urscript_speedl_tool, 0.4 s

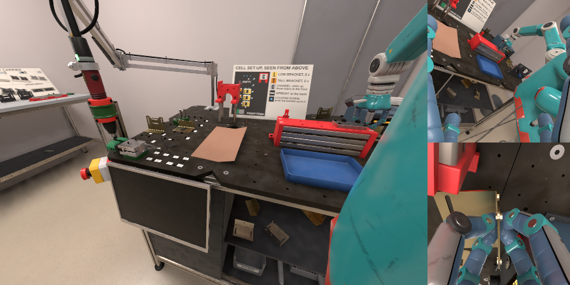R 577 199 508, 14 99 1, 71 -11 70, 0, tips 0 -7 121, 6 0 122, 0 6 122, -7 0 122. L -343 -60 -4, 70 -1 71, -1 -100 -1, 126, tips 0 73 123, 73 0 123, 0 -73 123, -73 0 123. Base. Head -46 28. Camera 1117, 0 46 89, 100 0 0

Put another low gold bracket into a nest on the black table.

speedl(in_tool([0.049, -0.063, -0.188, 0.02, -0.03, 0.25]), a=5) # right
rq_move(255) # right
set_thumb([0.000, 0.018, -0.023]) # right
set_index([-0.018, 0.000, -0.037]) # right
set_middle([0.000, -0.019, -0.037]) # right
set_ring([0.019, 0.000, -0.037]) # right
speedl(in_tool([0.000, 0.000, 0.000, 0.00, 0.00, 0.00]), a=5) # left
rq_move(0) # left
set_thumb([0.000, 0.000, 0.000]) # left
set_index([0.000, 0.000, 0.000]) # left
set_middle([0.000, 0.000, 0.000]) # left
set_ring([0.000, 0.000, 0.000]) # left
set_base([0.000, 0.000, 0.000])
set_head([0.00, 0.00])
